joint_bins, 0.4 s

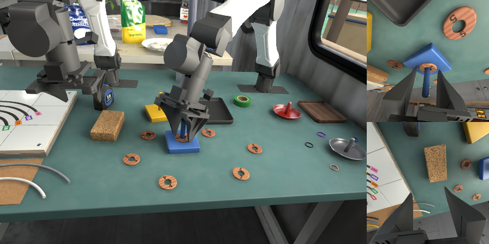R joints 0 25 74 81 87 2, 399 -292 118, -1 5 -100, 4 100 5, 75. L joints 45 38 76 39 92 0, 420 -49 32, 34 -30 -89, 69 73 2, 49. Camera 904 -108 391, -83 10 -55, 7 100 7

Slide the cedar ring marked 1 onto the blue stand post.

131 128 129 120 128 128 227 128 128 128 130 128 128 196
